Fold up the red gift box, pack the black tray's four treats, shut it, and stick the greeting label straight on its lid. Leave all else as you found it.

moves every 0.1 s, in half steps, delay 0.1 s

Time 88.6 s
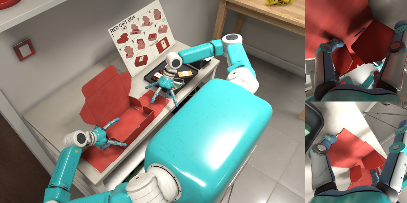C550 R504745460469587462446451431123t500436622i598500607m500573623r402500606e591688495 L446744403551568553422510562126t500594609i545500623m500416618r416500617e420705303

Rt500511502
R496500495t500507502 L501500502500498500500
R494500492t500503502 L504496502501498502500
Rt500498501 L507494505504498505500
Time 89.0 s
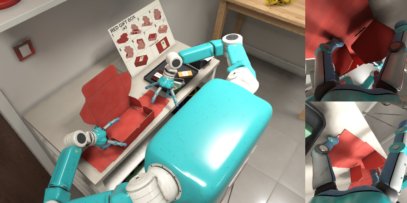C550 R504745460469587462446451431118t500441624i598500607m500573623r402500606e591688495 L447744403550568553422509562126t500594609i547500623m500416618r416500617e420705303

Rt500495500 L509496508505498506500
Rt500494499 L509498511505498506500
Rt500494498 L510500512505496506500i499500501
L510502512504496507500i497500501
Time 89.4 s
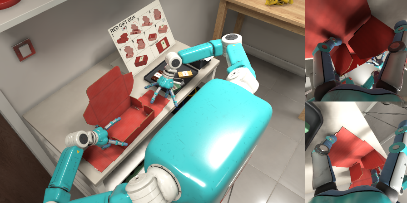C550 R504744459469587462446451431124t500435623i598500607m500573623r402500606e590688495 L448743404548569555422504563126t500594610i551500623m500417619r416500617e420705302

Rt500500499 L509502511504496507500i494500501
Rt500506501 L508504509i495500501
Rt500513502 L505508506i499500500
Rt500518503 L502510506i502500500
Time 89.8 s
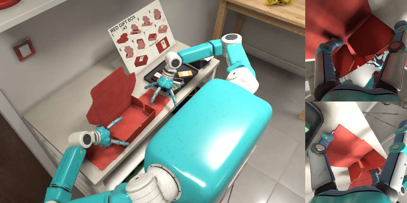C550 R504745460469587462446451431126t500431621i598500607m500573623r402500606e590688495 L449743405545569556422501562126t500594610i547500624m500416618r416500617e420705302

Rt500522504 L502510506501498502500
Rt500526503 Li508500499
Rt500528503 Li512500499
Rt500528503 Li516500498
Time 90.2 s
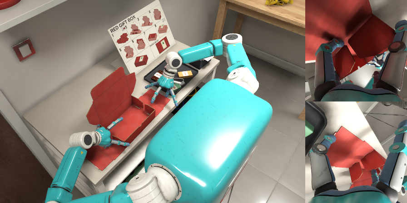C550 R504745460470588463446452431124t500436622i598500607m500573623r402500606e590688495 L449744405544569557421500562126t500594609i545500623m500416618r416500617e420705302

Rt500527503 L501508504i518500498
R494500487491500505500t500524503 Li518500498
R494494490482500513500t500520502 Li518500498
R496488493471500522500t500516501
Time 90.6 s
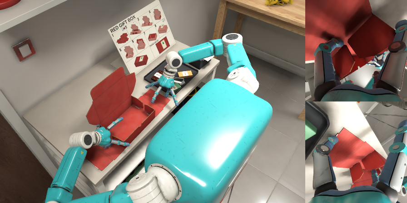C550 R505745461470588463445453431120t500439625i598500607m500573623r402500606e591687495 L449744405544569557421499562126t500595609i546500622m500416618r416500617e420705302

R500486497468500524500t500513500
R500486497468500524500t500510499
R497486497471500522500t500508499
R497486497477500519500t500509500
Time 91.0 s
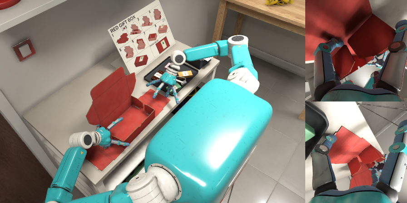C550 R505742462459576449453435441125t500435623i598500607m500573623r402500606e598690493 L449744405545569557422500562126t500595609i546500622m500416618r416500617e420705302

R498482494483500514500t500512501
R495476494486500512500t500517503
R492472491488498510500t500522504
R492470488489498509500t500528505
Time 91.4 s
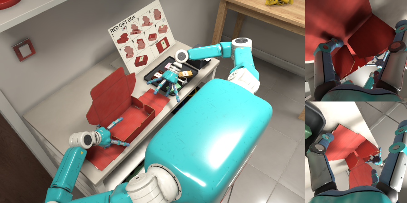C550 R506739462454567442458426447126t500431621i598500607m500573623r402500606e602691492 L449744405545569557422499562126t500595609i546500622m500416618r416500617e420705302

R490468485491500508500
R485468479t500530504e494494502
R481470471494498505500t500530503
R480474470495498504500t500527502
